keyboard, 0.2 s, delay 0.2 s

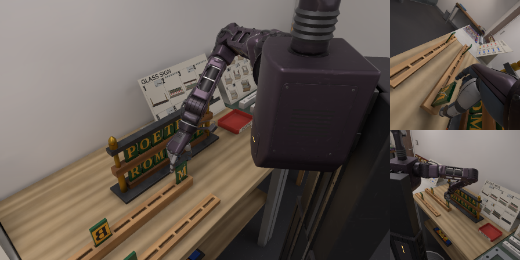R -56 617 674, 1 100 0, -67 0 -74, 48, tips 13 -2 104, 13 81 105, 5 36 62, -8 34 55, -18 33 50. Base. Camera 729, -1 58 82, 100 1 0

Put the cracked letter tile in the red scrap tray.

> x1
